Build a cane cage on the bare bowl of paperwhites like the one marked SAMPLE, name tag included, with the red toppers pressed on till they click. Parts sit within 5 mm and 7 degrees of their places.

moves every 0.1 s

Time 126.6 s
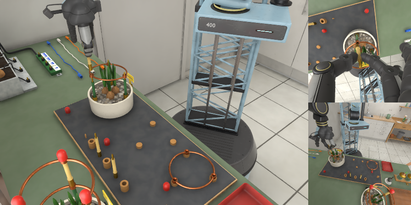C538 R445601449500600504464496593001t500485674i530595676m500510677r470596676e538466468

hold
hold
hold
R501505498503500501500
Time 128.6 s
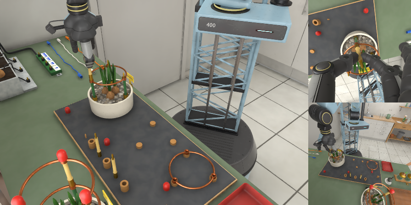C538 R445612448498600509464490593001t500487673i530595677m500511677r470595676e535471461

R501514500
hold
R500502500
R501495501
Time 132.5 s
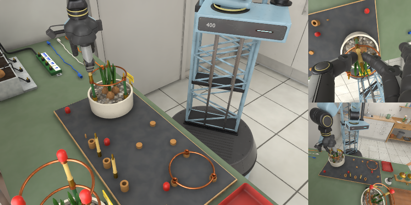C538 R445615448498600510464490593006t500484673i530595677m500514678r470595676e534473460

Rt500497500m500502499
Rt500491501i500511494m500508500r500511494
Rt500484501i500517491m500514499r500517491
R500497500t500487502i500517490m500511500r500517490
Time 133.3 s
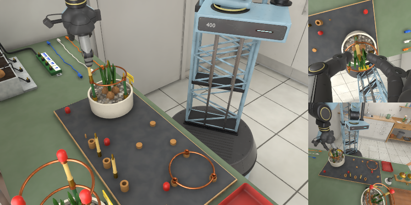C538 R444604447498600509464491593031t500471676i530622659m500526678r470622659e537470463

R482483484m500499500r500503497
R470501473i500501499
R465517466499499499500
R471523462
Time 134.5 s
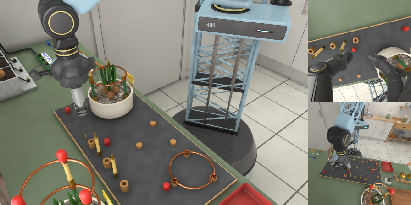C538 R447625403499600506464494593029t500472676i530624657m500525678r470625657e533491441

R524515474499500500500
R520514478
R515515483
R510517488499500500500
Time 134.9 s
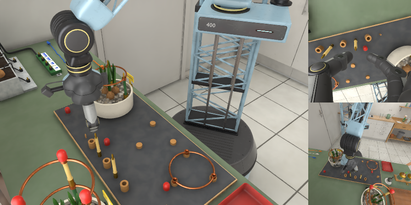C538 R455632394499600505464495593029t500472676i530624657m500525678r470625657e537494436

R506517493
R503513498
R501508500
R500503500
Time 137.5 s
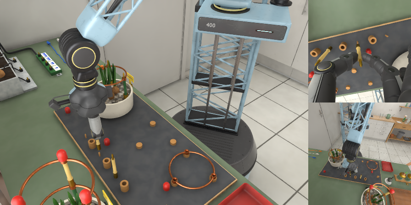C538 R457640394499600504463496593003t500486675i530609669m500512678r470609669e535498434

R515470523i500493505r500492505
R520469532500498500500i500492505r500492505
R523468537501497500500i500495503r500492504
R525469539501496499500i500501499
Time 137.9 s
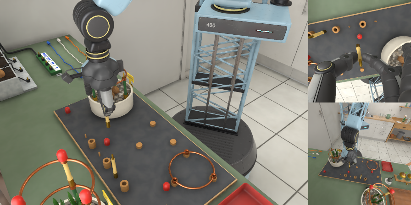C538 R465627408499600503460496591003t500486675i530601674m500512678r470599674e542483444

R525469539501496499500i500501499r500496502
R524469540501496499500i500499500r500496502
R522469540501496500500
R519469540501497500500i500497501
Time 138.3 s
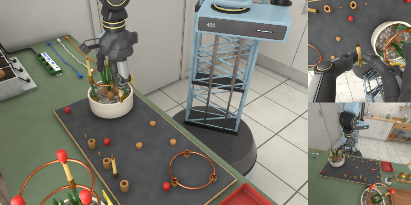C538 R475614425498600503454496589003t500486675i530600674m500512678r470595676e551468458

R515469540501497499500i500496502r500499500
R509471539501497499500
R502473537501497499500i500496502
R497477533
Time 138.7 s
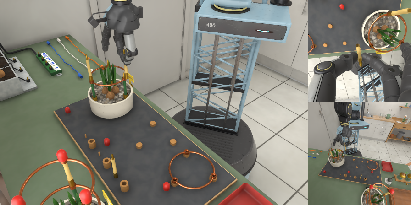C538 R478602441498600503451497587003t500486675i530596676m500512678r470594676e557457474

R492481530501498500500
R490489525
R491497521500499500500
R494506514
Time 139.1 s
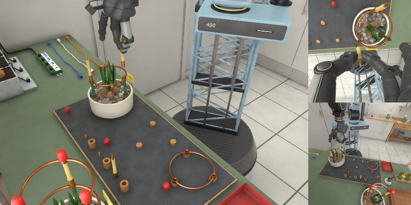C538 R474598451498600503449497586003t500486675i530596676m500512678r470594676e557453482

R497512507501499499500
R500510501
hold
R501500500
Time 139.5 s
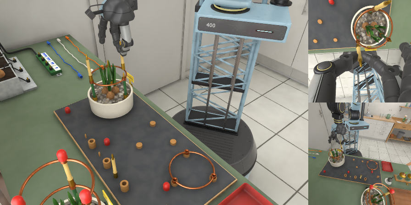C538 R474601452499600504448496585003t500486675i530595676m500512678r470594676e555455480

hold
hold
R500505499501500501500
R500510498503500503500
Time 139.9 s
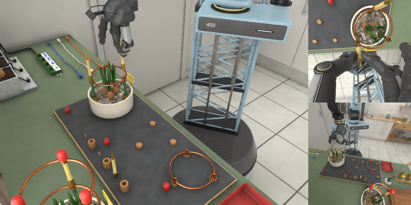C538 R474603452498600505448495585003t500486675i530596676m500512678r470594676e555455479

R500513497
R501512498
R500512501
R500514501
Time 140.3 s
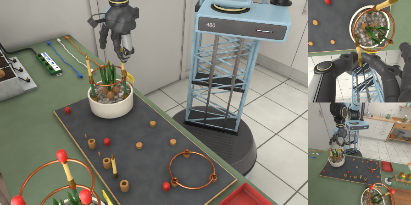C538 R474608452496600506448493585003t500486675i530595676m500512678r470594676e554457475

R500513500
R500508500
R500504501
hold
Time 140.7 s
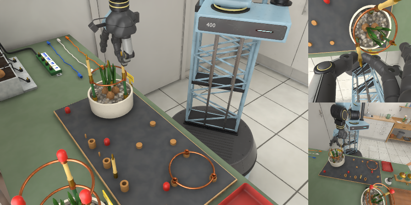C538 R474611451496600506448493585003t500486675i530595676m500512678r470594676e552458473

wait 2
R500502501t500516493i500499500m500474487
Rt500507497m500488495
Rt500499500i500501500m500499500
Ri500501500m500501500
Rt500499500
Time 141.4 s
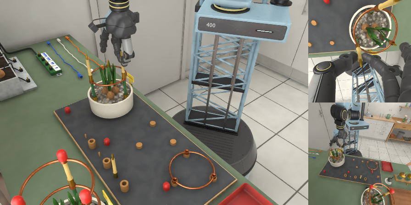C538 R474611452496600506448493585006t500484675i530596676m500514678r470594676e552459473

Rt500499500
Rt500498500m500501500
Rt500494500i500505497m500506500r500506497
Rt500489500i500516491m500511499r500516491
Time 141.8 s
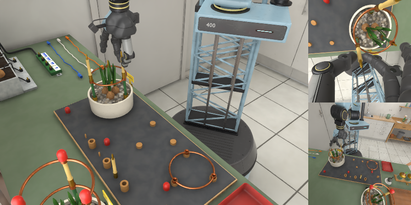C538 R474611452496600506448493585012t500481676i530598675m500517678r470597675e552459472

R500496500t500489500i500517490m500511499r500517491
R500487500t500493500i500516490m500507500r500516490
R500477500i500514490r500514491
R501469499i500512491r500513490
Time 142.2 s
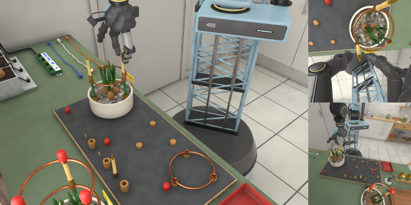C538 R474605452496600506448493585030t500472676i530618663m500526678r470618663e554457475

R500469492i500508493
R499478476i500504496r500504496
R498494460i500503497r500504496
R498510451i500503497r500503497
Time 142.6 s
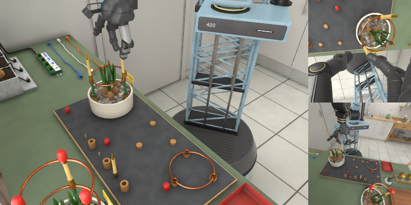C538 R474598440496600506448493585030t500472676i530621661m500526678r470620661e558456476

R498521450500500499500i500503497
R498525450i500503497
R498525450i500503497r500503497
R498525451499500500500i500503497
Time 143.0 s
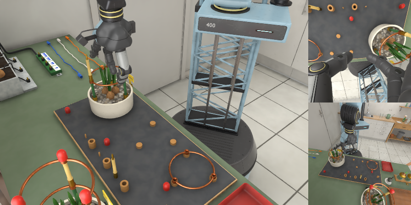C538 R473608419498600507448493585030t500472676i530619662m500526678r470619662e554466460

R498525451r500503497
R497524451498500500500i500503497r500506495
R498524450i500507494
R498523453
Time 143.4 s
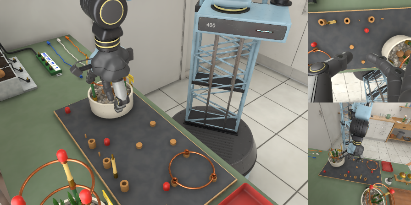C538 R473618398498600506448494585030t500472676i530619662m500526678r470623659e551478446

R499523455
R498521458
R498519462498500500500
R499517467
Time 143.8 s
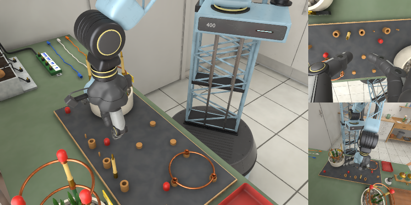C538 R472627381498600506448494586030t500472676i530625657m500526678r470624657e549490435

R499516473
R499517479499500500500
R499518486
R499517493
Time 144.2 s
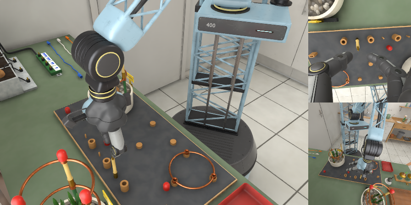C538 R472634373499600505448495586030t500472676i530625657m500526678r470624657e547498429

R500513497
hold
R500502500
hold
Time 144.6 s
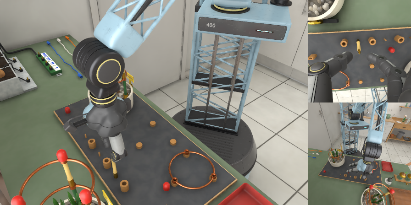C538 R472637372499600505449495586030t500472676i530625657m500526678r470624657e546500428

hold
R500511501t500502500m500497500
R499522502499500500500t500504500m500495500
R499526502m500495500
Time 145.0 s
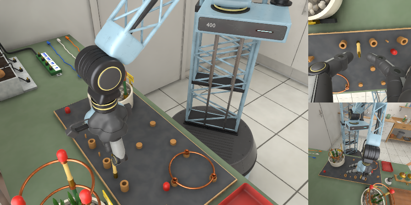C538 R472643372499600504449496586025t500474676i530625657m500523678r470624657e545503427

R499522501t500504500m500495500
R501516500t500504500m500495500
R501510499t500504500m500495500
Rt500504500m500495500
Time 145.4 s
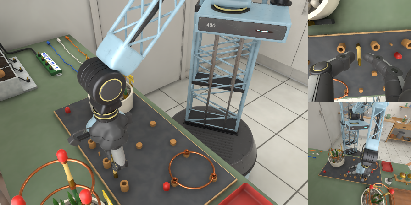C538 R472649373499600504449496586015t500479676i530625657m500517678r470624657e543507425

R500501501t500504500m500495500
Rt500504500m500495500
Rt500504500m500495500
Rt500504500m500495500
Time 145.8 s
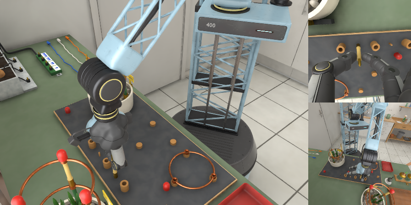C538 R472649373499600504449496586007t500482676i530625657m500513679r470624657e543507425

Rt500502499m500495498
R500499500t500509496i500497503m500484492r500497502
R500493500t500515493i500493506m500475486r500493506
R500486500t500518492i500491508m500473485r500492507
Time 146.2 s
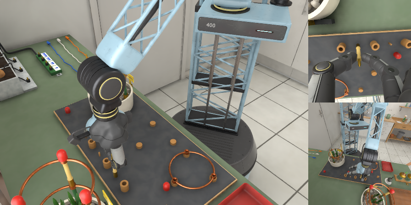C538 R472647373498600504449496586003t500484675i530621661m500511677r470620661e543506425

R500478502i500492507r500492506
R499472506500499500500i500492506r500492506
R498468517500498500500i500492506r500492506
R496467529500497500500i500494504r500492505
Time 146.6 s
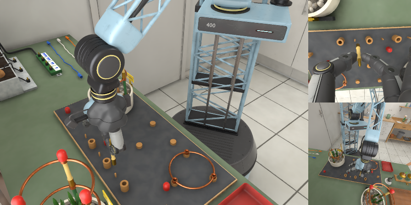C538 R471636378498600503447496585003t500484675i530611668m500511677r470611668e545498430

R494466538500497500500i500494504r500492505
R494466542501497499500i500497502r500496502
R494466544501496499500i500496502r500495503
R493466544501495500500
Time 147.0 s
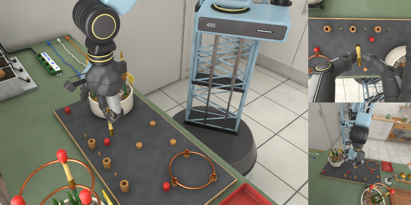C538 R468621395498600503442496581003t500484675i530606671m500511677r470604672e546483442

R493466544500495500500r500495503
R494466545501496500500i500496502
R493466545501496499500i500495503
R494466544501495499500
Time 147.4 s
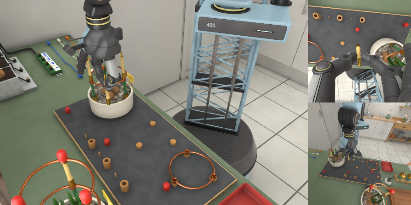C538 R465607414498600503437497577003t500484675i530601674m500511677r470600674e547470456

R493466544501495500500
R493466545501495500500
R494467545501495499500
R494470546501495499500
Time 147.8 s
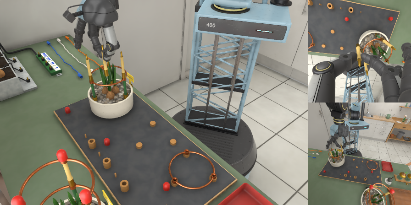C538 R463593433498600503431497572003t500484675i530599675m500511677r470600674e550460471

R493473548501496500500
R493478550500496500500
R493488551500496500500
R492498550501496500500
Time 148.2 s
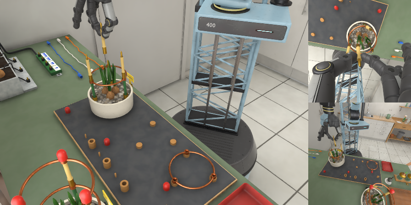C538 R459586454497600502427497568003t500484675i530599675m500511677r470600674e552453486

R493508546501497499500
R495515540501497499500
R495519534501497500500
R496520528
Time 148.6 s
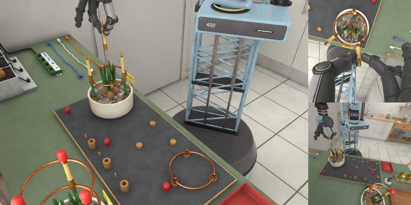C538 R457592470498600503424497565003t500484675i530599675m500511677r470600674e548452490

R497520520500499500500
R498520514500499500500
R499518507
R500515502500499501500
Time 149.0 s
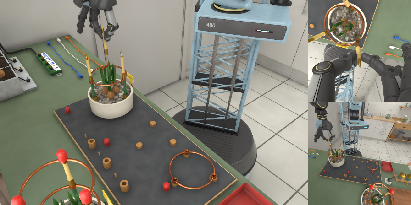C538 R456600475498600502423497564003t500484675i530599675m500511677r470600674e543454489

R501509500
hold
hold
hold
R500505499501500500500
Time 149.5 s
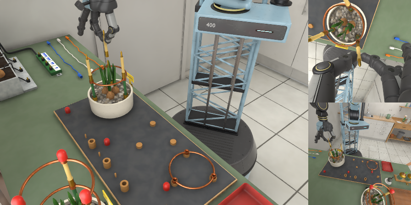C538 R456602476497600502422496563003t500484675i530599675m500511677r470600674e542455488

R500510499502500501500
R500512499
R500511500
R501512501
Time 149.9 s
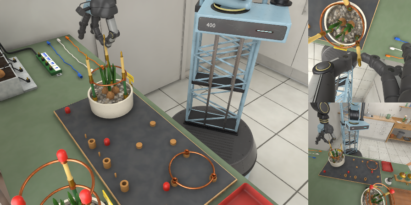C538 R456606475496600504423495563003t500484675i530599675m500511677r470600674e541457485

R500513500
R500511500
R500507501
R500503501
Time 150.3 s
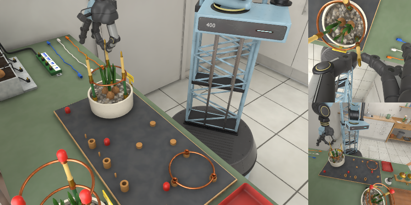C538 R456611475496600504423495563003t500484675i530599675m500511677r470600674e538458483

R500501500
hold
hold
Rt500513494m500480491
R500499500t500505498m500493497
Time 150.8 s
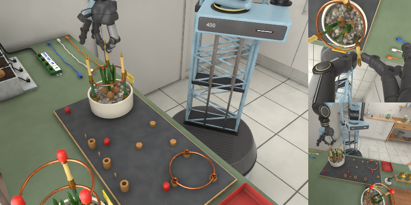C538 R456611475496600504423495563003t500484675i530599675m500511677r470600674e538458483

Rt500499500m500501500
hold
Rt500499500
Rt500499500m500500499
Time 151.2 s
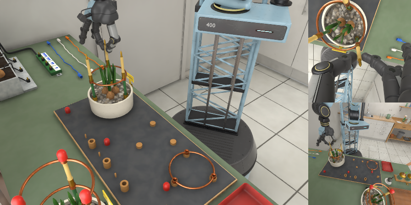C538 R456611475496600504423495563007t500482675i530599675m500513678r470600674e538458483

Rt500497500m500502499
Rt500492500i500508495m500509500r500508495
Rt500488500i500514491m500513500r500514491
R500496500t500496501i500519487m500505501r500518487
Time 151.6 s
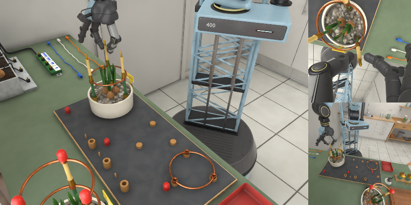C538 R456611475496600504423495563024t500474675i530608670m500522677r470609669e538458483

R500487500t500496501i500515489m500503501r500514490
R501478499t500496500i500512491m500504500r500512491
R503470497500501500500t500492500i500508494m500508500
R508467490t500489500i500505496m500511500r500504496
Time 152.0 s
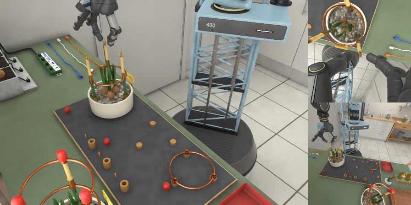C538 R457600474496600504423494564034t500469676i530624658m500527678r470623658e543455487

R516468478500502499500t500488500m500512500r500502498
R524473467500503499500t500487500i500501499m500512500
R528477460500503499500t500487500m500512500
R530483458500503499500t500487500m500512500
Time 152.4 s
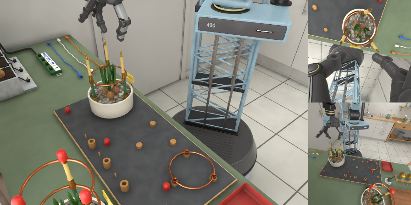C538 R467589460497600504426495567062t500456676i530623658m500541678r470625657e554451490

R531492457500503499500t500487500m500512500
R532502456500503499500t500487500i500502498m500512500
R531511456499503499500t500487500m500512500
R531517457499503499500t500487500m500512500
